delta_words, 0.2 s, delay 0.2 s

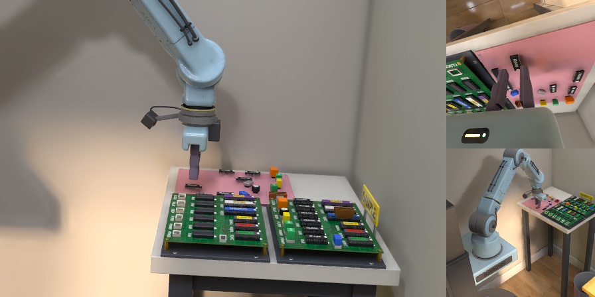R -30 379 1331, 0 100 0, 2 0 100, 20. Camera 416, 2 24 97, 100 -6 0

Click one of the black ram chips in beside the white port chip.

R down 20 away 1
